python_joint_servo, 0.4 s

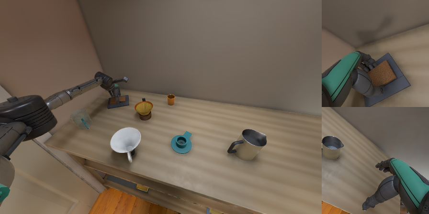R joints 54 132 -46 129 112 -43 8, 364 -432 232, 0 0 -100, 100 0 0, 96, tips 15 -12 123, 21 106 124, 4 106 125, -13 107 122, -28 104 102. L joints 81 48 -80 49 61 -50 38, 681 482 31, 0 0 -100, -88 -47 0, 55, tips 15 -11 125, 20 -80 126, 4 -80 126, -12 -80 122, -27 -76 109. Torso joints 238. Base. Head 15 33. Camera 144 24 480, 73 23 -64, 26 -96 -4
right.servo_j([0.936, 2.297, -0.796, 2.248, 1.949, -0.744, 0.146])
right.gripper.move(0.096)
right.move_thumb(0.015, -0.012, 0.123)
right.move_index(0.021, 0.106, 0.124)
right.move_middle(0.004, 0.106, 0.125)
right.move_ring(-0.013, 0.107, 0.122)
right.move_little(-0.028, 0.104, 0.102)
left.servo_j([1.414, 0.838, -1.390, 0.853, 1.065, -0.869, 0.666])
left.gripper.move(0.055)
left.move_thumb(0.015, -0.011, 0.125)
left.move_index(0.020, -0.080, 0.126)
left.move_middle(0.004, -0.080, 0.126)
left.move_ring(-0.012, -0.080, 0.122)
left.move_little(-0.027, -0.076, 0.109)
torso.move(0.238)
base.move(0.000, 0.000, 0.000)
head.move(0.270, 0.568)

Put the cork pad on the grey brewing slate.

left.servo_j([1.414, 0.839, -1.390, 0.855, 1.065, -0.870, 0.666])
left.gripper.move(0.062)
left.move_thumb(0.015, -0.006, 0.125)
left.move_index(0.021, -0.085, 0.126)
left.move_middle(0.004, -0.086, 0.126)
left.move_ring(-0.012, -0.086, 0.122)
left.move_little(-0.027, -0.082, 0.109)
